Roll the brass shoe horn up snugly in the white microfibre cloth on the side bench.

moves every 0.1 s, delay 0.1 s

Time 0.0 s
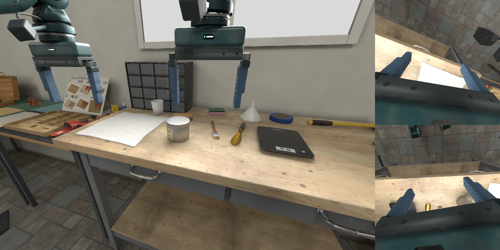C524 R511521323500600500401500513110e558481265 L431523341500600501401500513110e403493277

hold
R500498500 L500498500
R500493500e500493500 L500493500e500493500
R500487500e500486500 L500487500e500486500
R500481500e500481500 L500481500e500481500
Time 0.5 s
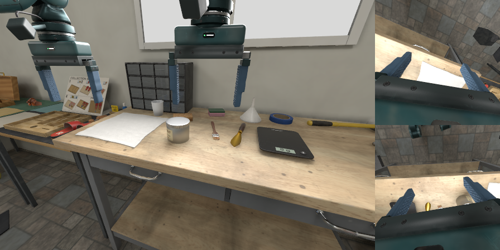C524 R511521323500600500401500513110e558482265 L431523341500600500401500513110e403494277

R500477500e499480500 L500476500e501479500
R500475500e499479500 L500475500e502478500
R500477500e500480500 L500478500e501479500
R500480500e500480500 L500480500e500480500
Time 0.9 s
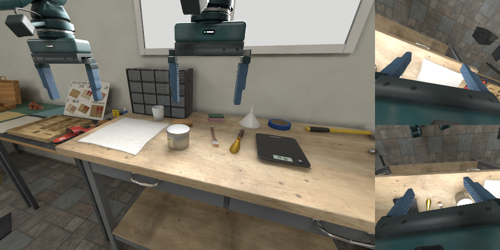C524 R511519323500600500401500514110e557482265 L431522341500600501401500513110e404494277

R500481500e500480500 L500480500e500480500
R500480500e500480500 L500479500e500480500
R500479500e500480500 L500479500e500480500
R500480500e500480500 L500480500e500480500
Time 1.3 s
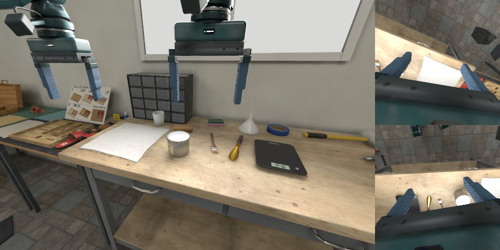C524 R511519323500600500401500514110e557482265 L431521341500600501401500513110e404494277

R500481500e500480500 L500481500e500480500
R500481500e501480500 L500482500e499480500
R500480500e500479500 L500480500e500479500
R500480500e500479500 L500480500e500479500
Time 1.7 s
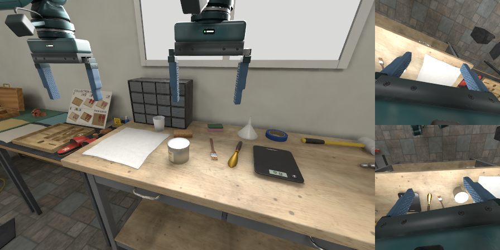C524 R511520323500600500401500514110e557482265 L431522341500600500401500513110e404494277

R500481500e500479500 L500481500e499480500
R500484500e502479500 L500484500e498481500
R500489500e502484500 L500489500e497486500
Le499494500
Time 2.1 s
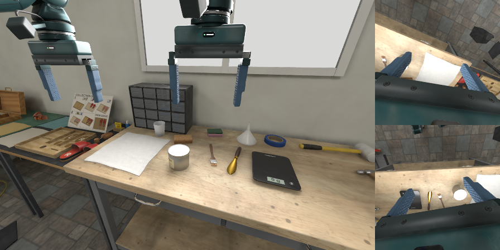C524 R511521323500600500401500514110e557482265 L431523341500600501401500513110e403494277

hold
hold
hold
hold
hold
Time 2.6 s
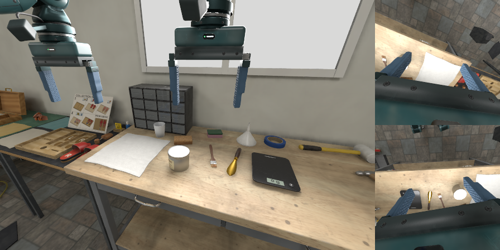C524 R511521323500600500401500514110e558481265 L431523341500600500401500513110e403493277

B503503498
B507508496
B511514493
B515519490
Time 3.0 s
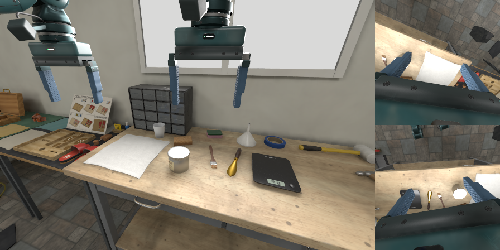C524 R511521323500600501401500513110e558481265 L431523341500600501401500513110e403493276

B519523488
B522527486
B525530484
B528533482
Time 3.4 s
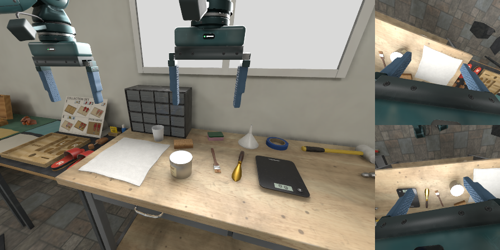C524 R511521323500600500401500513110e559481264 L431523341500600501401500513110e404493275

B529535482
B529536481
B529535481
B529535481
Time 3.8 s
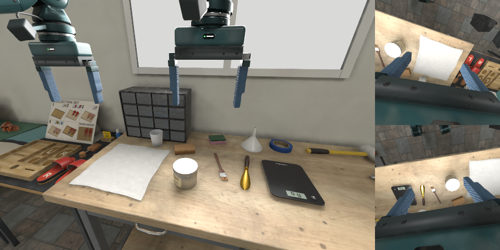C524 R511521323500600500401500514110e559481264 L431523341500600500401500513110e405493274

L501500500 B528533482
B526531484
B524528485
B520525487
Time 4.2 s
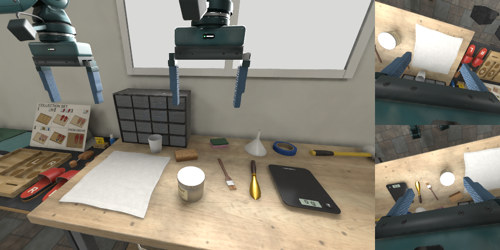C524 R511521323500600500401500514110e559481264 L431523341500600500401500513110e404493274

B516520489
B512515492
B509510495
B504505497
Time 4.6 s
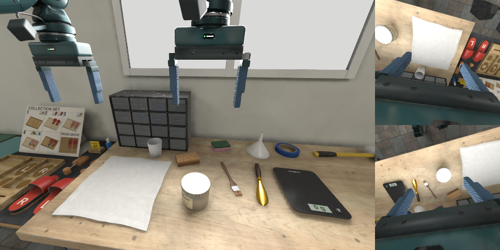C524 R511521323500600500401500514110e558481265 L431523341500600500401500513110e403493276

hold
hold
hold
hold
